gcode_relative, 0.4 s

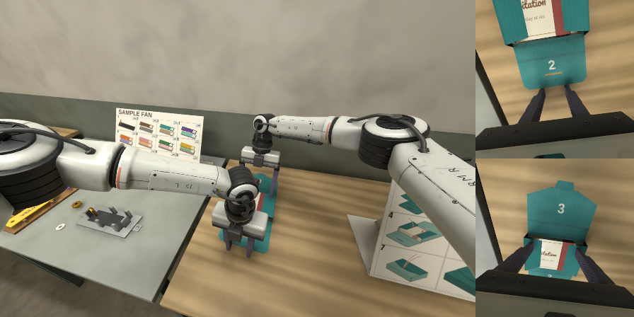R 547 -180 39, -20 12 -97, -51 -86 0, 108. L 365 -71 12, -2 1 -100, -51 -86 0, 50. Base. Camera 152 -19 502, 79 -18 -59, -22 -97 0

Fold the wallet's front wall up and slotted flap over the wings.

T1 G91 G1 X0.1 Y0.1 Z-0.6 A0.2 B0.0 C0.1 S107.6
T2 G91 G1 X-2.7 Y1.3 Z5.4 A0.0 B0.0 C0.0 S50.2
